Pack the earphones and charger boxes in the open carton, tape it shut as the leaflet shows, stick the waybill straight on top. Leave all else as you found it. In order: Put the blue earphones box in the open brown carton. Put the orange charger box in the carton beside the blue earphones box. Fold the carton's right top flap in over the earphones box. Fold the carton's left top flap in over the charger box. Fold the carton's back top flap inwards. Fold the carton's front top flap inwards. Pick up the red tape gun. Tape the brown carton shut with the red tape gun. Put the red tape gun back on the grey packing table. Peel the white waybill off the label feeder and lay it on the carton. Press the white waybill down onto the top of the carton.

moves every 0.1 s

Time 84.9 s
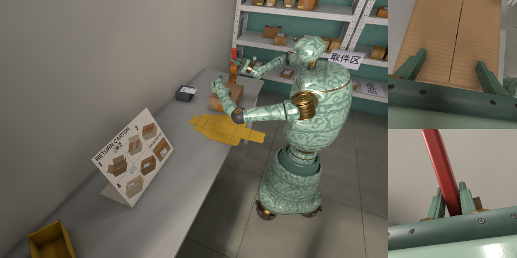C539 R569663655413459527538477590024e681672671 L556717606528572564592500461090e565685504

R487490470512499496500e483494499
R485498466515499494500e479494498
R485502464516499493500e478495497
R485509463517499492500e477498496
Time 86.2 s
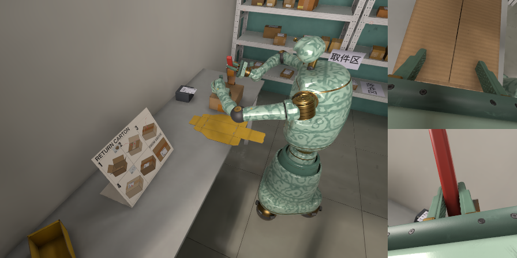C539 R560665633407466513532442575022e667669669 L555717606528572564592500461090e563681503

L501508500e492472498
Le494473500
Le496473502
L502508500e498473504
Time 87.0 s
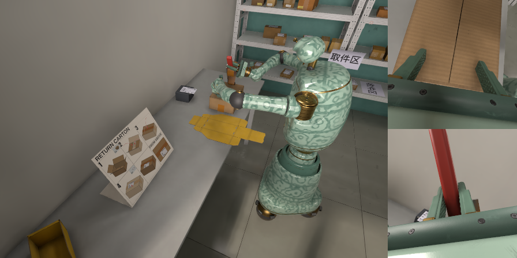C539 R560665633407466513532443575022e667669669 L555717605527572564592499461090e560660504

hold
L499486493498501502460
L496463485498501502460
L490445474499500502460e496476472
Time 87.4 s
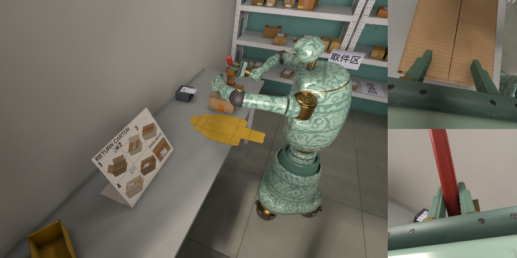C539 R560665633407466513532442575022e667669669 L554711603527573562592500460055e559655501

R500500496501500500500 L487445464498500501476e498478464
R493507482507500497500 L484446459498500501500
R486515466513499495500 L484444458498500501500e501479467
R483520456516499493500 L484445458498500501500e503481469
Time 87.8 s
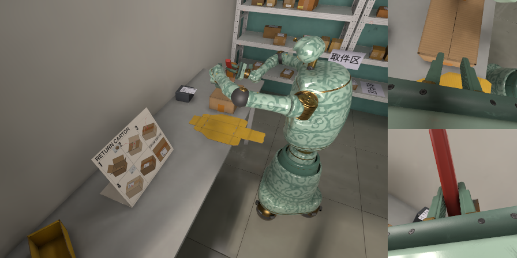C539 R558667628406467511530436571022e662669667 L549691589526575561592500461031e559646486

R482522454515500493500 L484445459497500501500e504486473
R482522455514500493500 L486447461497501501500e504488480
R482522456513499494500 L488450465497501501500e504488487
R483520459511499495500 L495456477497500501500e504487495
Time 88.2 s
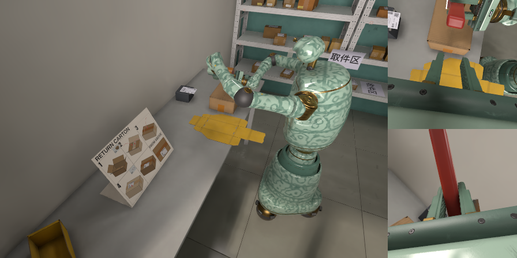C539 R550676609403476503523418552022e646671659 L543668573524578558592501461031e561640477

R486517462508500496500 L503465492497500501500e503489505
R488510467504500497500 L513476511496500502500e502488517
R489504471 L521486526494500503500e504485526
R489501473 L530495541493500504500e506482538
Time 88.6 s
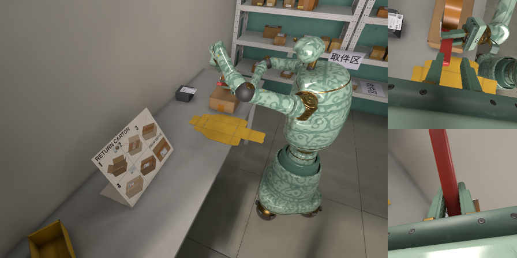C539 R543682593402481501517410541022e635673650 L546655574522582553592501461031e562635483

R489499473 L535500551493500504500e510481546
R490499473 L537504554494500504500e512486551
R490500473 L536507553494500504500e516488554
R490501473 L533514549494499503500
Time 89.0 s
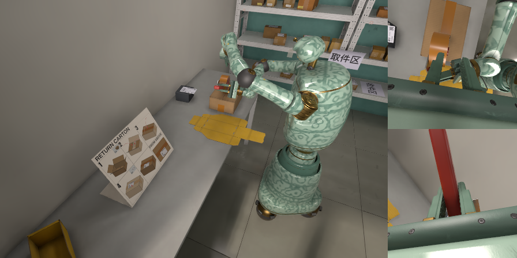C539 R538682581402481501517410541022e628675641 L560657596517588544592502460031e567628504

R489500473e485507476 L529523544494499503500
R489500473e486506476 L523534536495499503500
R489500472e487506475 L518544529496500503500
R490501472e487507474 L512555523496500503500
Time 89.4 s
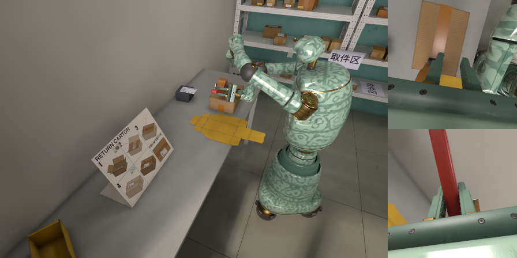C539 R533683570402481501517410541022e621677631 L571670612513592537592503461031e573631521

R490500475e489506475 L509562519496500503500
R494500484e494505484 L508566516495499503500
Re498504494 L507567516496499503500
L507567517497500502500
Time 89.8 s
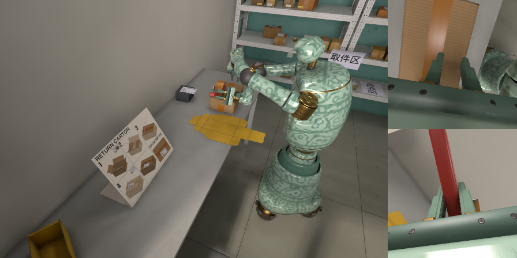C539 R531683562402482501517410541022e618677624 L574697619509595530592504461031e575643531

R501500501 L506564517498500501500
L504549513
L503531508
L501514503
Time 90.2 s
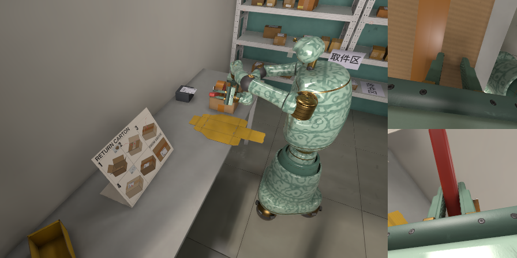C539 R531683562402482501517410541022e618677624 L576716625508596528592504461031e579655538

hold
hold
hold
Le502494501
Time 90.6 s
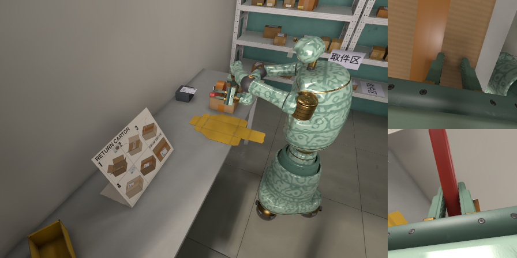C539 R531683562402482501517410541022e618678624 L576718625508595529592504461030e579656538

L500505501e505485502
Le508479505
L501505501e510478506
R500500502497500501500 Le511481507
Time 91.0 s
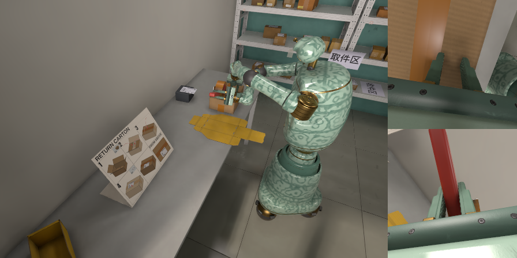C539 R531683562402482501517410541022e618677624 L576717625508595529592504461030e582648540

Le513483509
Le515483509
Le515486509
hold
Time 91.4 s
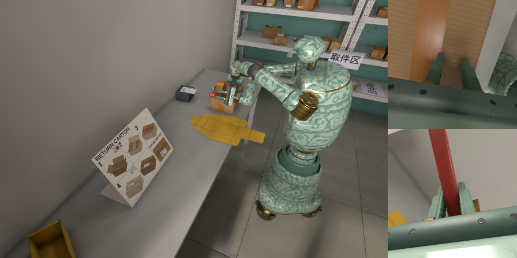C539 R531683562402481501517410541022e618678624 L576717625508596529592504461030e587640543

hold
hold
hold
R500501499498500501500
R495509490503500499500
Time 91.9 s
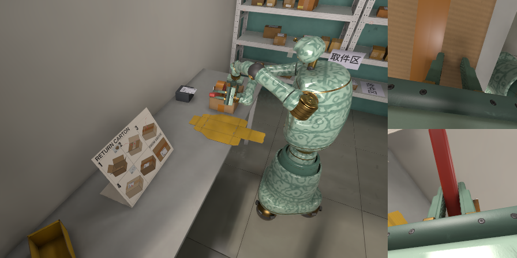C539 R531683562402481500517410540022e618677624 L576717625508596528592504461030e588640544

R491517479507500497500
R489518474507500497500e491501473
R490516474506500497500e491501472
R490511477507500497500e493499474
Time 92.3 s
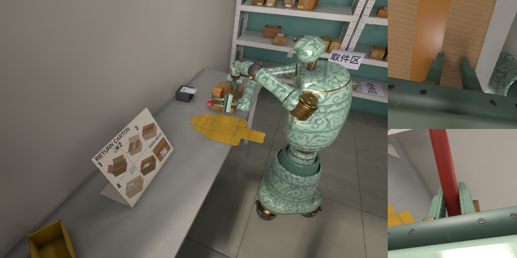C539 R526691551401487499512405530022e615678614 L576717625508596528592504461031e588640544

R492507479507500498500e494498477
R496505488
R500505499502500499500
R503503509
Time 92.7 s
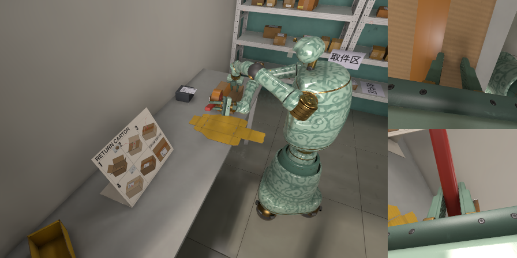C539 R524694547401489498511404526022e613679608 L576717625508596528592504461031e588640544

R505501513
R506500514502500500500
R505499513
R503498508
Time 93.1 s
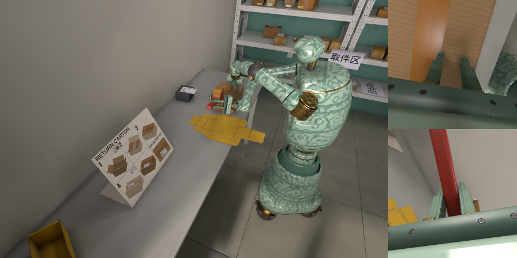C539 R526694552401488498511404526022e615679613 L576717625508596528592504461031e588640544

hold
hold
hold
hold
R501500502
R501500503
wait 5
R501506504
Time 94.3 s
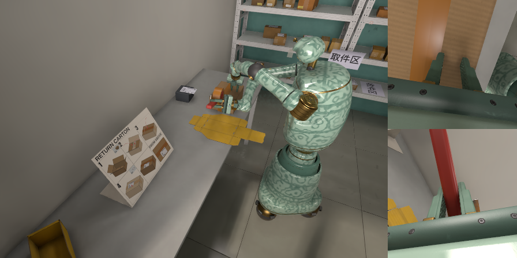C539 R527694552401488498511404526022e615679614 L576717625508595529592504461030e588640544

R501511504
R501513504e501503499
R502510504502500499500e501501500
R503500507498500501500e502501505
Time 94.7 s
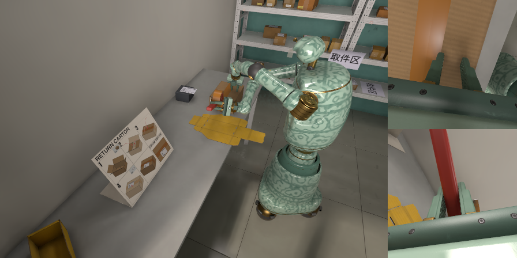C539 R527698553401487497511405529022e616681613 L576717625508595529592504461030e588640544

R504489512493501503500e503502510
R505479515489501504500e504501514
R507475518488500505500e505501516
R508475520487500506500e507501517
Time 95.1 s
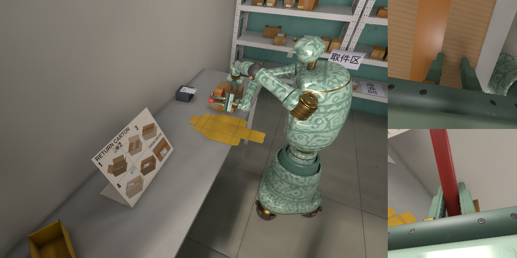C539 R529690559402479501519414547022e618683618 L576717625508595529592504461030e588640544

R509477522487500506500e507502517
R509478523487501506500e508503517
R510479525487501506500e509504518
R510481525487500506500e510504518
